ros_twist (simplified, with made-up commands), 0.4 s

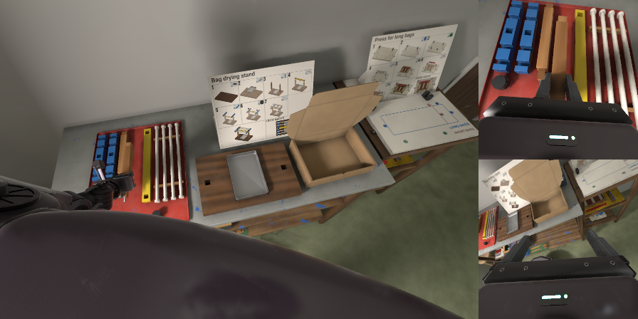R 319 -524 405, 65 42 -64, 33 -91 -26, 110. L 328 533 64, 62 33 -71, 47 -88 0, 26. Base. Head 17 60. Camera 116 20 806, 47 15 -87, 30 -96 0

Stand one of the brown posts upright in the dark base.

right_twist: {linear: {x: 0.000, y: 0.000, z: 0.000}, angular: {x: 0.00, y: 0.00, z: 0.00}}
right_gripper: {position: 0.110}
left_twist: {linear: {x: -0.001, y: -0.001, z: 0.040}, angular: {x: 0.00, y: 0.00, z: 0.00}}
left_gripper: {position: 0.000}
cmd_vel: {linear: {x: 0.000, y: 0.000}, angular: {z: 0.000}}
head: {pan: 0.00, tilt: 0.00}
